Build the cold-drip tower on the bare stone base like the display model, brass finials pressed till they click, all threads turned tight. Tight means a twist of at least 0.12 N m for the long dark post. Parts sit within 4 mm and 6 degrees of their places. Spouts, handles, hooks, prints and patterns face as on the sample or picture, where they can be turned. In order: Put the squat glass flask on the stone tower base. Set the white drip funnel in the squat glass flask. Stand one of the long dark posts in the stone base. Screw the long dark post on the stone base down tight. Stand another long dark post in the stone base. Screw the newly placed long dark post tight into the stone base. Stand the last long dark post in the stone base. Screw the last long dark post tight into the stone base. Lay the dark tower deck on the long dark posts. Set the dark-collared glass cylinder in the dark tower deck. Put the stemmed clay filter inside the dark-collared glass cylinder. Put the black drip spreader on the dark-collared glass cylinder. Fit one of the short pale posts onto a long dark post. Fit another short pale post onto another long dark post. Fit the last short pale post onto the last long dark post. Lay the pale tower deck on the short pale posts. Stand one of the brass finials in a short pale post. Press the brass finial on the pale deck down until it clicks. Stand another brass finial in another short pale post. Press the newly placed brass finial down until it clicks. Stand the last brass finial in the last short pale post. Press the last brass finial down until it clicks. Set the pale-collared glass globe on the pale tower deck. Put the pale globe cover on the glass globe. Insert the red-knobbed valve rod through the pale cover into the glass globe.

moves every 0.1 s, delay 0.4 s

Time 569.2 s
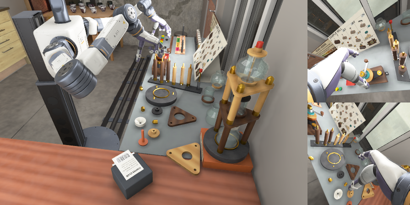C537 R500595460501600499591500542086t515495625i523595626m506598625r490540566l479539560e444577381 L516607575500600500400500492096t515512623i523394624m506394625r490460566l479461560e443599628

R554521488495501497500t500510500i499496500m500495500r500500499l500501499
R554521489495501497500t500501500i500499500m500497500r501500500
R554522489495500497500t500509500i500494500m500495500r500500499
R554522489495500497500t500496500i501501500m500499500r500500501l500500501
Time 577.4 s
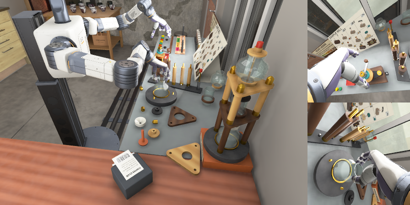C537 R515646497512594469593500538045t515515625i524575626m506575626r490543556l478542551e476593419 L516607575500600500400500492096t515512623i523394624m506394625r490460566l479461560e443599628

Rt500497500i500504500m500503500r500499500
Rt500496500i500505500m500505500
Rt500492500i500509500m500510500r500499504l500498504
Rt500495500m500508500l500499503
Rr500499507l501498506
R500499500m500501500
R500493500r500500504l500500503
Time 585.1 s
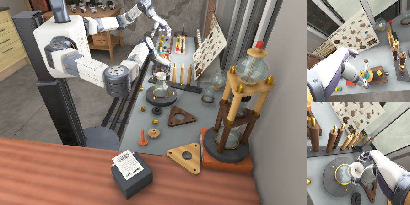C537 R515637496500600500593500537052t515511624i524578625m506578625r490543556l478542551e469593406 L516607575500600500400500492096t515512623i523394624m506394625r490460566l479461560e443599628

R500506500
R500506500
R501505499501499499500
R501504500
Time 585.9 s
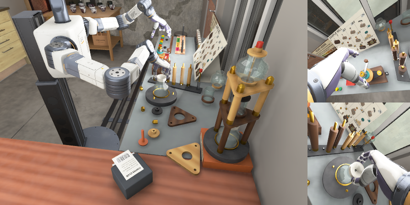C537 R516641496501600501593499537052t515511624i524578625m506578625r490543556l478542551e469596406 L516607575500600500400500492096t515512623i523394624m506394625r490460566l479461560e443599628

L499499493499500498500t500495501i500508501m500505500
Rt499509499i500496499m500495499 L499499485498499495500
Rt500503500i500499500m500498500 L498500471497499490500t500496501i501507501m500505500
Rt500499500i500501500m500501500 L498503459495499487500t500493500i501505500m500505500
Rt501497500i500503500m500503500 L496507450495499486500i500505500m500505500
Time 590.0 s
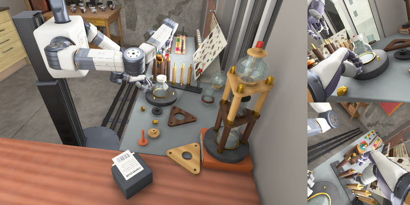C537 R518622535500600500488500599040t515519624i524574626m506574626r490540566l478539560e482592444 L496666499560578483420557480000t516458623i523445625m506445625r490460565l479461559e445647586

Lt498509502
R500503500 L500503500t498510502
R500507500 L500504500t498510502
R500513500 L500505500t498511503
R501519500 L500505501t498512503
R501523500 Lt498513503
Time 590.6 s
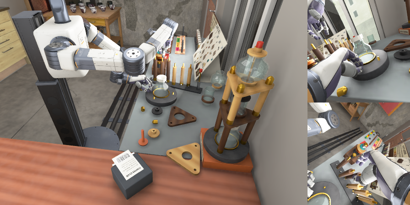C537 R518622535500600500488500599040t515519624i524574626m506574626r490540566l478539560e482592444 L496666500561578483421557480000t516459623i524444626m506444625r490460566l478461559e445647586

R501523500 Lt497514503
R501520500t500504501i500494500m500495500 L501506500t497515503
R501516499 Lt497516503
R501510499t500504500i500494500m500495500 Lt497517503
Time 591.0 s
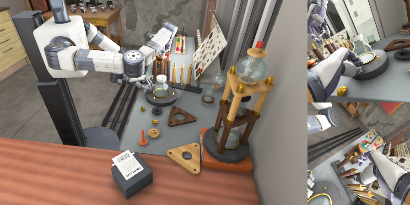C537 R517628535500600500488500599040t515519624i524574626m506574626r490540566l478539560e482596444 L496666500561578483421558480000t516458623i524444626m506444625r490460566l478461559e445647587

Rt500505500i500494500m500494500 Lt497518503
Rt500505500i500494500m500494500 Lt497519504
Rt500504500i500494500m500494500
Rt500505500i500494500m500494500 Lt497520504
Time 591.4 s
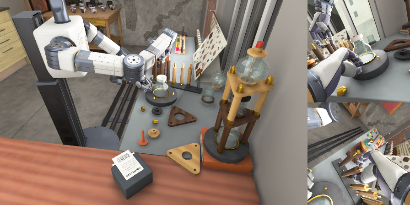C537 R517635535500600500488500599030t515524625i524568626m506569626r490540566l478539560e481599443 L496666499561577483421558480000t516459623i524444626m506444625r490460566l478461559e445647586

Rt500501500i500494500m500497500
R501501500t500505499i500498499m500498499r500500499l501500499 L500506500t496521504
Rt501510497i499497498m500497498r500500498l501500498e501495500 Lt496522504
Rt501514496i499496498m500496497r500500497l501500497 Lt496523503
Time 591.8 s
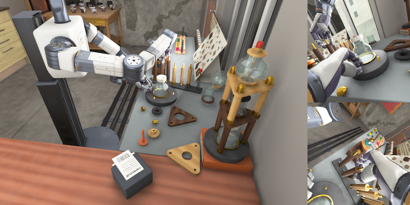C537 R517635535500600500488500599021t515527625i524562626m506563626r490540566l478539560e481600443 L496666500561577483421558480001t516459623i524444626m506444625r490460566l478461559e445647587

Rt501510498i499496499r500500497 L500506501
R501499500r500500497l500500497 Lt497523503
R501493500t501508498r500500497 Lt496523503
R501485500r500500497l500500498 Lt496523503
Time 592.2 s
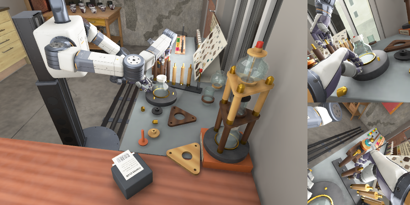C537 R517635535500600500488500599019t515528624i524562625m507563625r490540565l479539558e481598443 L496666499561577483421558480001t515460624i524444626m506444625r490460566l478461559e445647586

R500471501500498500500t501509497i499495498r500500497l501501498 L499506500t496524503
R498460501500495500500
R494450502500492500500t501511497m499495498r500501497l500501498
R489448499500490500500t501512497i499494498m499494498l500500498 L498506500
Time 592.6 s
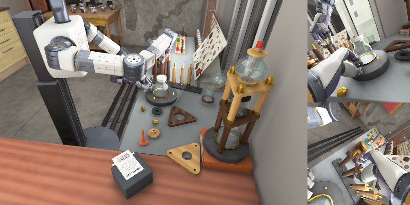C537 R518633535500600500488500599019t515528624i524562626m507563625r490540561l479540555e481597443 L496666500561577483421558480003t516461623i524444626m506444625r490460566l478461559e445647587

R483451490500490500500t501513497l500500498e500474497 L498505500
R478457478500490500500r499501499l500501498
R476467465499491500500
R477477456500491500500r500502499 L498506499
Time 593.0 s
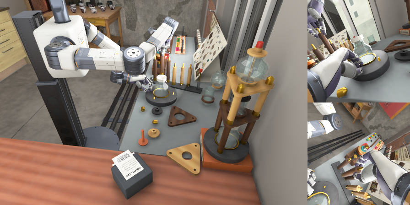C537 R515612535500600500477500597018t515529624i524561625m506562625r490540557l479541552e482589446 L496666500561577483421558480003t516462623i524444626m506444625r490460566l478461559e445647587

R481488450500491501500
R484496447500491501500 Lt495522504
R489503445499491501500e488507459
R493509445499491501500e486508460
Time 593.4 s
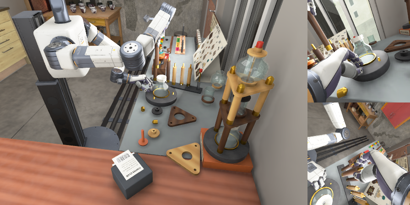C537 R506601523501600500466500594018t515529624i524561625m506562625r490541557l478542551e481583436 L496666500561577483421558480004t516462624i524444626m506444625r490460566l478461559e445647587

R498517447500491501500
R502525451500491501500 Lt496522502
R507533457500490501500 L499506501
R509539466499490501500
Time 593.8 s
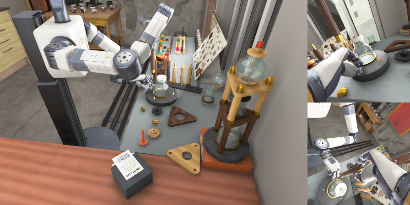C537 R501602499501600500453500588018t515529624i524561625m506562625r490542556l478542551e476586420 L496666499561577483421558480003t515461625i524444626m506444625r490460566l478461559e445646587

R509540478499493500500 Lt496522502
R506536489499496500500e494514493 L498505500t496522502
R503527496e496510496
R501517499e497506497 L498505500
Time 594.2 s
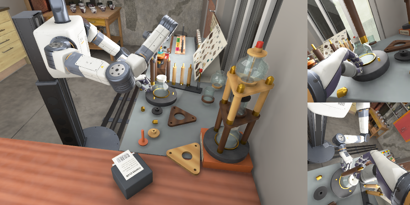C537 R502613484500600500443500582018t515529624i524561625m506562625r490542556l478542551e471595410 L496666500561577483421558480003t515462624i524444626m506444625r490460566l478461559e445647587

Re499503499
Lt496520503
R500499500
hold
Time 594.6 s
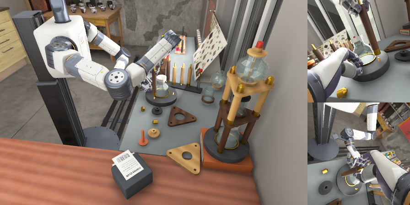C537 R504625481500600500440500580018t515529624i524561625m506562625r490542556l478542551e469599408 L497666500561577483421558480004t515463624i524444626m506444625r490460566l478461559e445647587

hold
R500501501 Lt496519503
R499503502
R499505502
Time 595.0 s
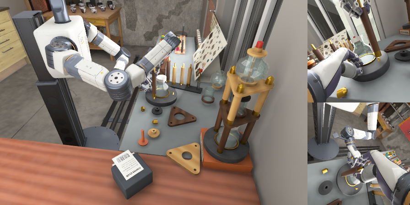C537 R504625481500600500440500580018t515529624i524561625m506562625r490542556l478542551e469599408 L496666500561577483421558480004t515463624i524444626m506444625r490460566l478461559e446647587

R499505501 L498506500
R500505500
R500506500 Lt497518503
R500506499501500500500
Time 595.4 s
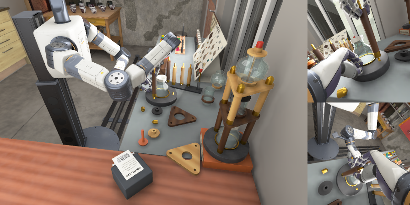C537 R504627482500600499440500580018t515529624i524561625m506562625r490542556l478542551e469600408 L496666500561577483421558480004t515462624i524444626m506444625r490460566l478461559e446647587

R500506499501500499500
R500504499
R500503500
R500502501
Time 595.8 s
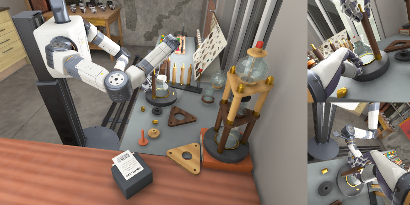C537 R504629482500600500440500580018t515529624i524561625m506562625r490542556l478542551e469601407 L496666500561577483421558480004t515462624i524444626m506444625r490460566l478461559e445647587

R500502501
Lt496518504
Lt496517504
hold
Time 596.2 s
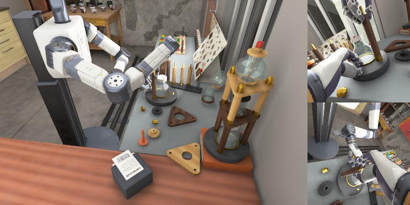C537 R504630481501600500440500580018t515529624i524561625m506562625r490542556l478542551e468602407 L496666500561577483421558480004t516462624i524444626m506444625r490460566l478461559e445647586

hold
hold
Lt495519502
hold
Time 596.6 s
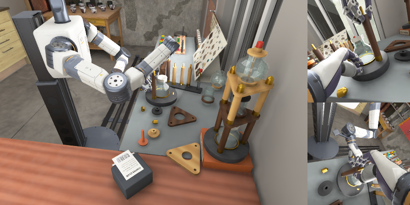C537 R504630481501600500440500580018t515528624i524561625m506562625r490542556l478542551e468602407 L496666499561577483421558480002t516461625i524444626m506444625r490460566l478461559e445647586

Lt495520502
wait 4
Lt495520503
hold
Lt495521503
hold
R499502501500511501500t502517495i499493498m500494498 Lt494521502
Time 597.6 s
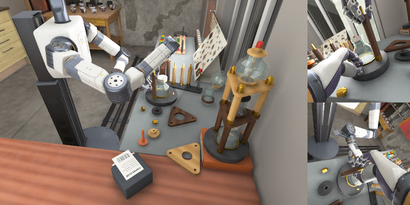C537 R504630481501600500440500580018t515528624i524561625m506562625r490542556l478542551e468602407 L496666499561577483421558480002t516461624i524444626m506444625r490460566l478461559e445647586

R500501501500531501500i499492498
R500501500500547501500t502518495e476498467
R500501500500553500500t502517495
R501501500500554500500
R501501501500555500500m500492497 Lt495520503
R501500500501553500500
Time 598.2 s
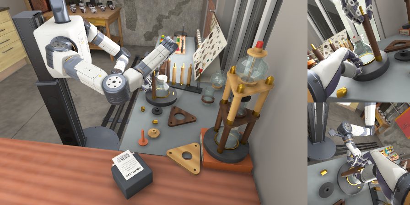C537 R504630481500600500463500593018t515529624i524561625m506562625r490542556l478542551e463602400 L496666499561577483421558480003t515462623i524444626m506444625r490460566l478461559e445647586

R501500500501552500500 L498506501
R501500500501552500500
R502500501500553500500e512495511 Lt495519504
R502500501500555500500
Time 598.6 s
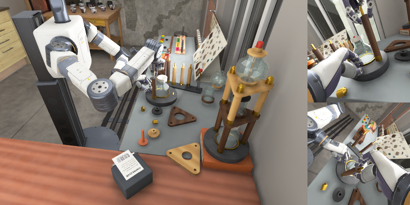C537 R504630481500600499544501590017t515529624i524561625m506562625r490542556l478542551e455599390 L496666499561577483421558480004t515462623i524444626m506444625r490460566l478461559e445647587

R503500500500554500500 Lt496519504
R503501500500554500500t501509497i499495498m500496498e530498536
R502501500500555500500t500501500i500499500m500499500e532488542
R502500499499545500500t500498500i500502500m500502500e526478536
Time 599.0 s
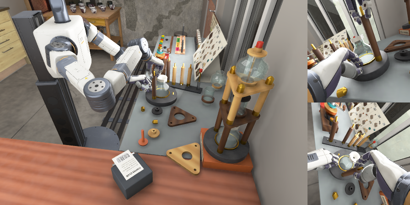C537 R504630482500600500589500546017t515529624i524561625m506562625r490542556l478542551e458598393 L496666499561577483421558480003t515462624i524444626m506444625r490460566l478461559e445647587

R500500499499525501500t500497500i500505500m500504500e514479520 Le500500500
R499500499499499501500t501496500i500509500m500507500r500499502l500499501 Lt496520502
R499501499500471501500r500499504l500499504e484494476
R500502498500452501500t501499500i500504500m500503500l500499503 L499506500t495520502
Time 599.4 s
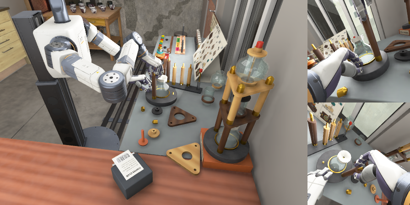C537 R505630481501600501595499469020t514527624i524561626m507563626r490542556l478542551e469594407 L496666500561577483421558480002t515461624i524444626m506444625r490460566l478461559e445647587

R500500498500444500500r500499506l501499505
R501499499500443500500t500501500l500500503 L499505500
R500500500501445500500r500499505l500500503
R501500500501447500500r500500502l500500502
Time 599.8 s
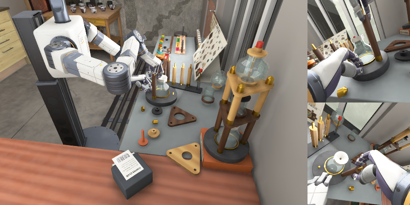C537 R504630481499600500600501496031t515523624i524570625m507569625r490541560l478541554e465591400 L496666500561577483421558480003t516461624i524444626m506444625r490460566l478461559e446647587

R501500500501449500500r500500502 Lt496519503
R502499500501450500500
R502499500501449500500l500499501
R501500500501448500500
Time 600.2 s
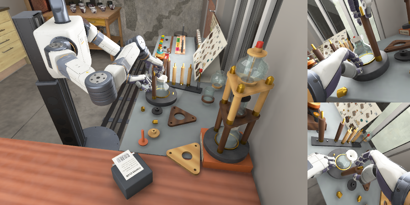C537 R504630481499600499581501559030t515524624i524569625m507569625r491540565l478540557e455592389 L496666500561577483421558480003t515462624i524444626m506444625r490460566l478461559e446647587

R501501500501447500500
R501501501501445500500l501500501
R501500501500443500500e529502537
R501500501500443500500t500502500i499498500m500498500e530494541
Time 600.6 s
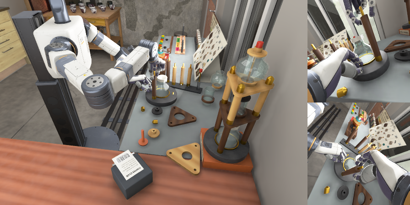C537 R504630481500600499516501599030t515524624i524569625m507569625r491540566l478539559e457595392 L496666500561577483421558480003t515462624i524444626m506444625r490460566l478461559e446647587

R501500500500443500500t500505500i499495500m500495500
R501500500499444500500m500495500e525490544
R501500500499459500500t500504500i500495500m500495500
R501500500499479500500t500504500i500495500m500499500
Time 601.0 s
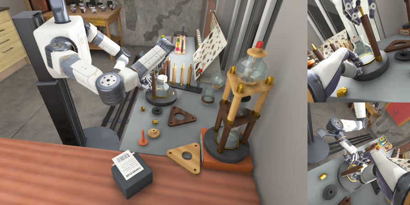C537 R504630481500600500450500587030t515524624i524569625m507569625r491540566l479539560e468597405 L496666500561577483421558480003t515462624i524444626m506444625r490460566l478461559e446646586

Rt500504500i500500499e502496504
Rt500504499i500497499m500497499
Rt501510497i499494498m499493497r499500497l500500498 Lt496518503
Rt502516495i499490498m499490496
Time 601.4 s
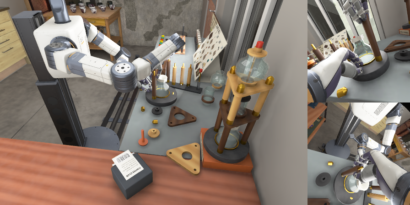C537 R504630481499600500408499539021t515529624i524565626m507564626r491540566l479539560e475594418 L496666500561577483421558480003t516462624i524444626m506444625r490460566l478461559e446647586

R500500499500506500500r500500497l501500497
R500500499500525499500i499490497m500490497r500500497l501500497
R500501499500543499500t503516495m500491497
R500501499500552500500i498491497r500500497l500500498e476502458
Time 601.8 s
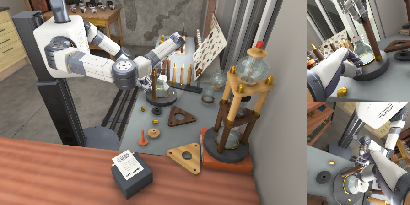C537 R504630481500600500407500537018t514531624i524564625m506564625r490540564l479539558e475593418 L496666500561577483421558480003t515462624i524444626m506444625r490460566l478461559e446646587

R500500499501554500500r500500497l500500498 Lt495518503
R500500499501554500500
R500501499501555500500r500501497l500501498e470493462
R500501500500555500500
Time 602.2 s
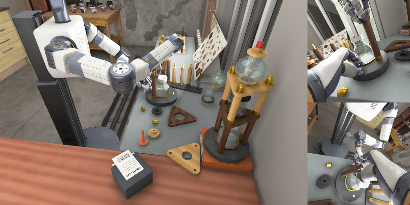C537 R504630481500600499435501576017t514531624i524563625m506563625r490540561l479539555e469595407 L496666500561577483421558480003t515462624i524444626m506444625r490460566l478461559e446646587

R500500500500554500500
R500500500501551500500r500501499l500501499
R500501500501548499500
R500501501500548499500e498499498 Le498501500
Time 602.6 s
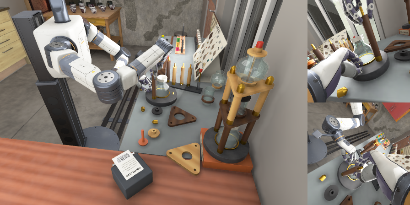C537 R504630481500600499505501600017t515531624i524564625m506563625r490541558l479540553e458592392 L496666499561577483421558480003t515461624i524444626m506444625r490460566l478461559e446647587

R500501501500548500500r499501499l500501499 Lt496518503
R500501501500551500500
R501501501500552500500
R501501501500554500500
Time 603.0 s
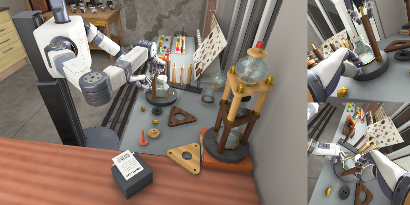C537 R504630481500600500560500580017t515531624i524564625m506563625r490541557l478541552e454589388 L496666499561577483421558480003t515462624i524444626m506444625r490460566l478461559e446647587

R501501501500555500500t501515496i499492498m500493497r500501500e533493539
R501501501500554501500t501507498i499496499m500497499e532488545 Le498501500
R501501501499554501500t500499500i500501500m500501500r500499500e529474546
R501500501499540501500t500498500i500503500m500503500r500499500e519470535
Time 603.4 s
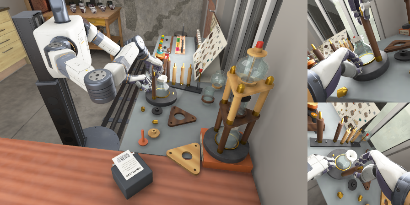C537 R504630481500600500598500522017t515531624i524563625m506563625r490542556l478542551e461589396 L496666500561577483421558480003t515462624i524444626m506444625r490460566l478461559e445647586

R501500500t501496500i500505500m500505500
R501501499499490500500i500505500e494483492 Lt496519503
R500501498499464501500i500503500m500503500l500500501
R500500499500449501500m500502500r500498503l500499501 L499506500
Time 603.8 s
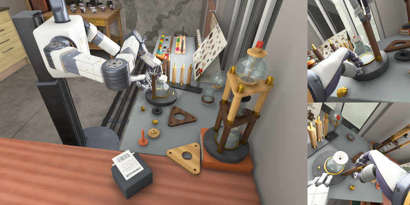C537 R504630481500600501587500451020t514529624i524564625m506564625r490542556l478542551e472581412 L496666499561577483421558480003t515461624i524444626m506444625r490460566l478461559e445647586

R500500499500444500500t500499500r500499506l501497504
R500500499500443500500r500499505l501498506
R500500500500444500500r500500503l500500504
R501500500501448500500r500500502l500500502
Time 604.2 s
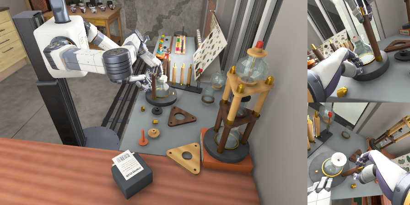C537 R504630481499600500598501480028t515525624i524569625m506569625r490541557l478542552e467578404 L496666500561577483421558480003t515462624i524444626m506444625r490460566l478461559e445647587

R501500500502451500500r500500502l500500502
R501500500502454500500r500500502e491503492
R502500500501455500500r500500502
R502500500501456500500r500500502l501500501
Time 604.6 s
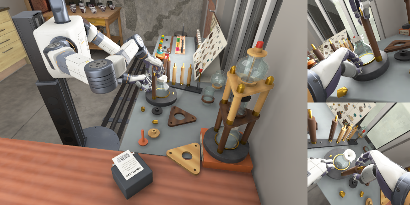C537 R504630481500600499589501546029t515525624i524569625m506569625r490540562l478540557e455582390 L496666500561577483421558480003t515461624i524444626m506444625r490460566l478461559e445647587

R501500500500452500500r500500502e513508512
R501501500500449500500
R501500500500446500500l500499501
R501501500501445500500e529508532
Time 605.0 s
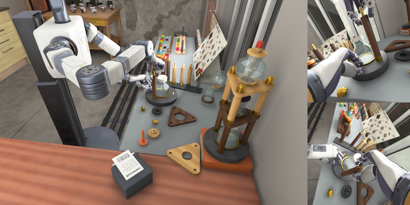C537 R504630481500600499545500589029t515525624i524569625m506569625r490540564l478540558e454584389 L496666500561577483421558480003t515462624i524444626m506444625r490460566l478461559e445647587

R501500501501444500500
R501501501500443500500
R501501501499444500500t500505500i500495500m500495500e528499545
R501501500499444500500
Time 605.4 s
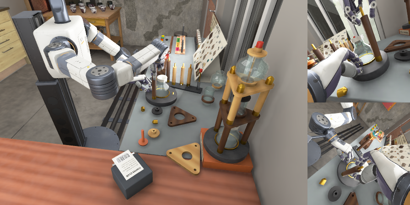C537 R504630481500600500476500597029t515525624i524569625m506569625r490540566l479539560e463588398 L496666500561577483421558480003t515461624i524444626m506444625r490460566l478461559e445647586

R501500500499456500500i500495500m500495500
R501500500499475500500t500504500i500495500m500495500
Rt499499500i500495500m500495500 L499505500t497520502
Rt500504499i499498499m500498499l500500499
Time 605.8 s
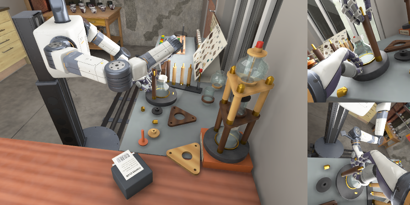C537 R504630481500600501415499553025t515527624i524567625m506567625r490540566l479539560e474588415 L496666500561577483421558480003t515461624i524444626m506444625r490460566l478461559e445647586

Rt500511497i499495498m500496498r500500498l501501498
R501501499500504499500t501518494i498493497m500493496r500500497l501500497 L499506500t496519503
R501500499500523499500i499492497r500500497l501501497e493498481
R500500499500544500500t501517495i498490497m500491496r500500497
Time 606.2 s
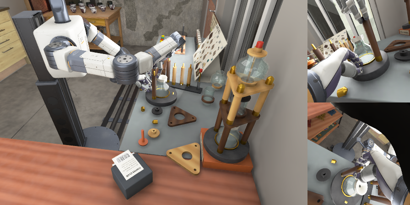C537 R504630481499600500403499524020t515528625i524563626m506563626r490540566l479539560e476588420 L496666500561577483421558480003t515462624i524444626m506444625r490460566l478461559e445647586

R501500499500557500500r500500497l501500498e477499455
R501500500500560500500t502516495r500500497l500500498 Lt496518504
R501500500500560500500r500500497l500500498
R501500500501559500500e467493458
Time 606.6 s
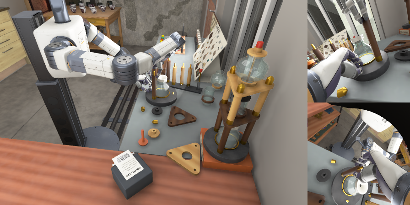C537 R504630481500600500409500542018t515531624i524563625m506564625r490540563l479540557e473588414 L496666500561577483421558480004t515462623i524444626m506444625r490460566l478461559e445647586

R501500500501556500500r500501497l500501498
R501500500501553499500
R501500500501549499500
R501500500501546500500r500501499l500501498 L500506501
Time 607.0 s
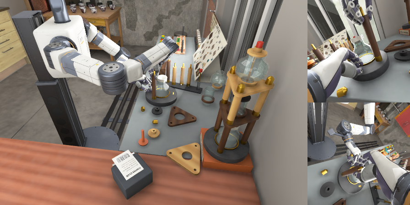C537 R504630481500600499469501595018t516531624i524563625m507563625r490540560l479540554e462587396 L496666499561577483421558480003t515461624i524444626m506444625r490460566l478461559e445647586

R501500500500545500500e493485495
R501500501500545500500e501491502
R501500501500545500500r499501499 Lt497519502
R502500500501548500500
